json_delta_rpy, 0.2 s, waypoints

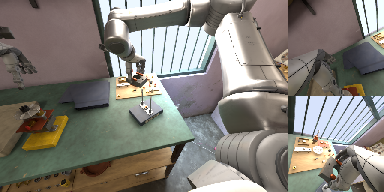R 584 -223 203, 2 -1 -100, 52 -85 1, 62, tips 12 10 134, 26 89 135, 7 89 136, -11 46 60. L 659 190 275, 0 0 -100, -100 0 0, 104, tips 9 10 133, 25 -112 135, 6 -113 135, -11 -113 131. Base. Head -27 41. Camera 132 -39 495, 67 -35 -65, -46 -89 0

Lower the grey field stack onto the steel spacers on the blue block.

{"right": {"position": {"x": -34.6, "y": -8.9, "z": 29.1}, "rotation": {"roll": -0.2, "pitch": 0.7, "yaw": -9.5}, "grip": 0.45, "thumb": {"thumb_x": 1.0, "thumb_y": 27.7, "thumb_z": -4.0}, "index": {"index_x": -1.6, "index_y": -13.3, "index_z": -1.3}, "middle": {"middle_x": -0.9, "middle_y": -14.3, "middle_z": -3.1}, "ring": {"ring_x": 0.0, "ring_y": -0.2, "ring_z": 0.3}}, "left": {"position": {"x": -0.3, "y": 0.4, "z": 0.1}, "rotation": {"roll": 0.1, "pitch": 0.0, "yaw": 0.0}}}
